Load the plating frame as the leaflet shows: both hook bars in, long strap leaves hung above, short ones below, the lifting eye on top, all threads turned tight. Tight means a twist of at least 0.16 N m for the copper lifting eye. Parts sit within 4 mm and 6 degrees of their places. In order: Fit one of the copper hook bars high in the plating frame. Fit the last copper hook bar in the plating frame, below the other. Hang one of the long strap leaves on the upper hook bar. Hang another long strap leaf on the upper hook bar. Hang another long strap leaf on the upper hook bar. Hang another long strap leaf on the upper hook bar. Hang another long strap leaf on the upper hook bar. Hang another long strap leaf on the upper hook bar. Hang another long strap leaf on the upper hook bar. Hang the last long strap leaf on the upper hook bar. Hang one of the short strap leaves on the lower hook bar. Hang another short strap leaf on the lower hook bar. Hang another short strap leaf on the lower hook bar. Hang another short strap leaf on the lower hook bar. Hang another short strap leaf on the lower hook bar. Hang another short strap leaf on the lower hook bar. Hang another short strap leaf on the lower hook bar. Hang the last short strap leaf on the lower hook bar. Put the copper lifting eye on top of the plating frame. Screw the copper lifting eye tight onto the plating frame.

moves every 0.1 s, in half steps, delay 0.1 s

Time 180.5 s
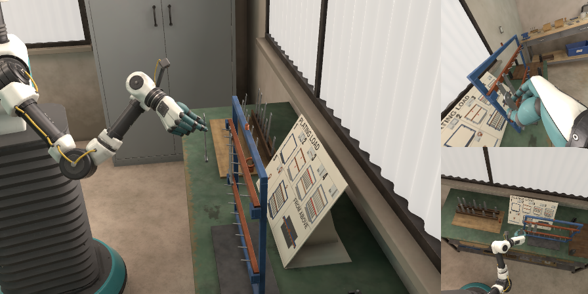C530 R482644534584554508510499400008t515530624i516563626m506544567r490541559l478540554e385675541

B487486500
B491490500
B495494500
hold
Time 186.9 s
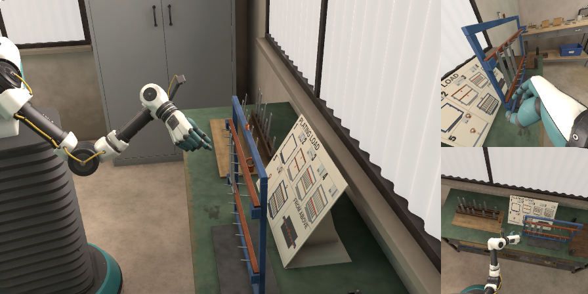C530 R485664548574567505509498400017t515524624i515569626m506543574r490540566l479539559e384681559

R490540612499500510500
R490538612500500508500
R491536608500500508500
R491526585498500506500
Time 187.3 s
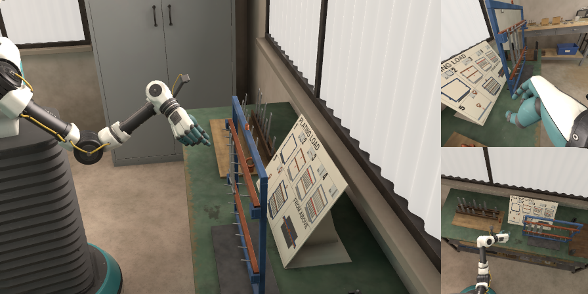C530 R483673569569572505508498400017t515524624i515569626m506543574r490540566l479539559e381682579

R492518560498498506500
R495510530
R497502511
hold
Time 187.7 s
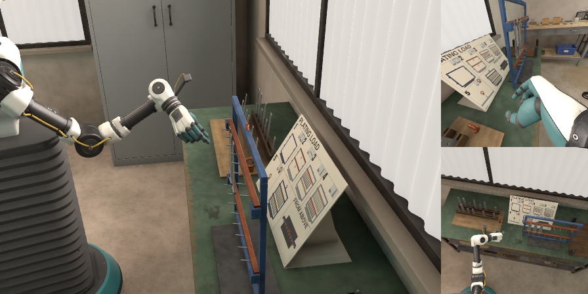C530 R482677579567575504509497400017t515524624i515569626m506543574r490540566l479539559e379681589

hold
B502501500
B506504500
B513508500
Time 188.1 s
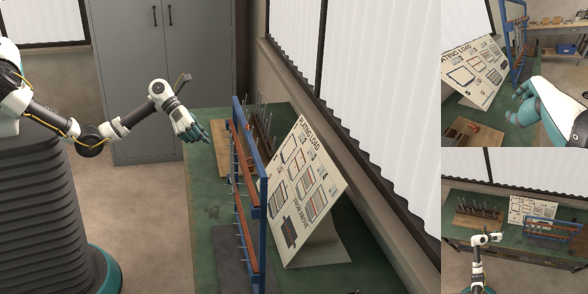C530 R482677580567574505509498400017t515524624i515569626m506543574r490540566l479539559e379681589

B521512500
B528516500
B533520500
B538523500
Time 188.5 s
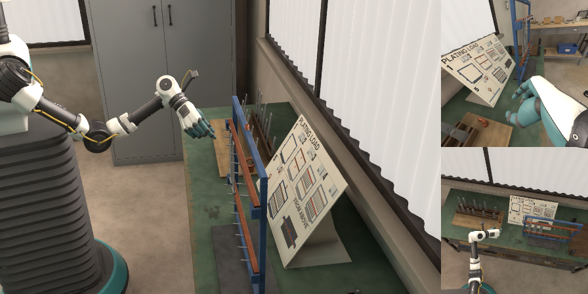C530 R489677589567574505509498400017t515524624i515569626m506543574r490540566l479539559e385681597

B542526500
B545528500
B547529500
B548529501
